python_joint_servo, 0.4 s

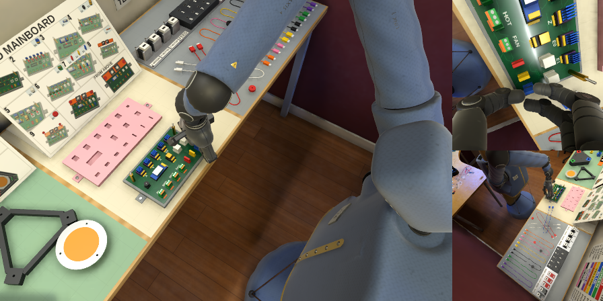R joints 143 14 -125 127 -58 27 -144, 577 -53 769, 9 -18 -98, 91 -38 16, 4, tips 0 -16 158, 15 18 161, -15 4 158. Torso joints 321. Base. Camera 235 357 1618, 27 -44 -85, -83 -56 3
arm.servo_j([2.490, 0.249, -2.184, 2.219, -1.006, 0.478, -2.516])
arm.gripper.move(0.004)
arm.move_thumb(0.000, -0.016, 0.158)
arm.move_index(0.015, 0.018, 0.161)
arm.move_middle(-0.015, 0.004, 0.158)
torso.move(0.321)
base.move(0.000, 0.000, 0.000)

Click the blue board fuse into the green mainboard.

arm.servo_j([2.487, 0.249, -2.185, 2.221, -1.004, 0.473, -2.522])
arm.gripper.move(0.000)
arm.move_thumb(0.000, -0.011, 0.155)
arm.move_index(0.015, 0.008, 0.157)
